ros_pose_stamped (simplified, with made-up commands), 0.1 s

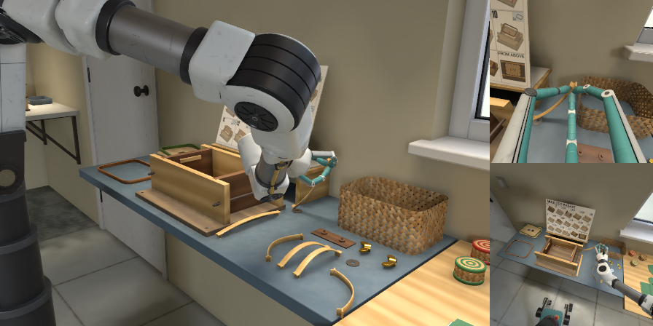R 682 -314 162, 95 2 -32, -11 -90 -41, 0, tips 0 -8 199, 4 4 199, -4 4 199. Base. Camera -230 -888 483, 69 66 -28, 69 -72 0
pose: {position: {x: 0.6817, y: -0.3139, z: 0.1615}, orientation: {x: -0.793, y: 0.171, z: -0.568, w: 0.138}}
gripper: {position: 0.0002}
thumb: {thumb_x: 0.0000, thumb_y: -0.0082, thumb_z: 0.1989}
index: {index_x: 0.0040, index_y: 0.0037, index_z: 0.1991}
middle: {middle_x: -0.0044, middle_y: 0.0037, middle_z: 0.1989}
base: {forward: 0.0000, left: 0.0000, turn_left: 0.000}

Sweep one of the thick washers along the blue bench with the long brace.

pose: {position: {x: 0.6789, y: -0.3397, z: 0.1677}, orientation: {x: -0.797, y: 0.156, z: -0.572, w: 0.118}}
gripper: {position: 0.0056}
thumb: {thumb_x: 0.0000, thumb_y: 0.0046, thumb_z: 0.1943}
index: {index_x: -0.0105, index_y: -0.0064, index_z: 0.1920}
middle: {middle_x: 0.0093, middle_y: -0.0053, middle_z: 0.1921}
base: {forward: 0.0000, left: -0.0001, turn_left: 0.000}
